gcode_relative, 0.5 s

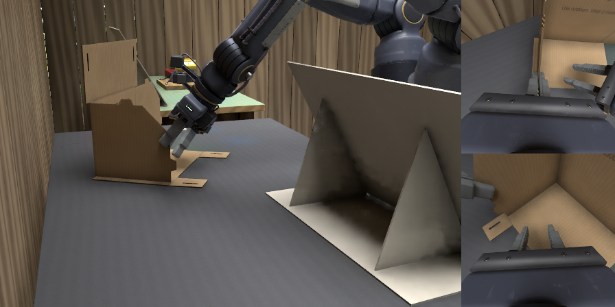R 673 126 46, 49 49 -72, 69 -72 -2, 40. L 666 230 98, 64 -15 -75, -23 -97 -1, 2. Base. Camera 522 1199 351, 1 -96 -28, -100 -1 0

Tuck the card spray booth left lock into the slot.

T1 G91 G1 X-66.3 Y27.9 Z0.5 A6.6 B-6.4 C18.3 S0.0
T2 G91 G1 X-0.1 Y-0.3 Z0.2 A0.0 B0.0 C0.0 S0.0
